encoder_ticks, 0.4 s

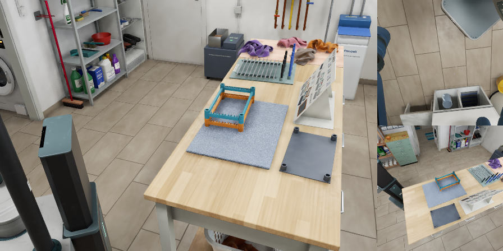R joints 59 -59 -10 100 -65 90 -25, 379 -76 1133, 0 0 -100, 0 100 0, 160, tips 0 -93 158, 124 0 138, 0 93 158, -124 0 138. Torso joints 583. Base. Camera -343 924 1812, -21 -81 -55, -96 27 -4
2722,1378,1937,3184,1305,3071,1764,160,0,-93,158,124,0,138,0,93,158,-124,0,138,583,0,0,2048

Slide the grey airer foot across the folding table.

2718,1383,1933,3188,1308,3072,1760,160,0,-93,158,124,0,138,0,93,158,-124,0,138,583,0,0,1892
